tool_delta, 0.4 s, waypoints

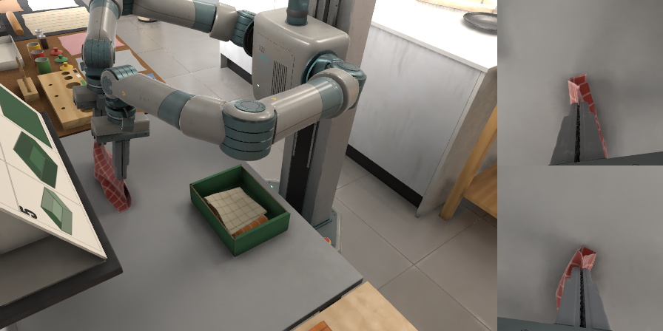R -405 674 914, -15 98 -10, 83 18 53, 2. L -309 673 766, -15 98 -10, -83 -18 -53, 2. Base. Camera 1549, 3 64 77, 100 -4 0

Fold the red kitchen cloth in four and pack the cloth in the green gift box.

R501540520519500500498 L500460520481499500498 B500500500
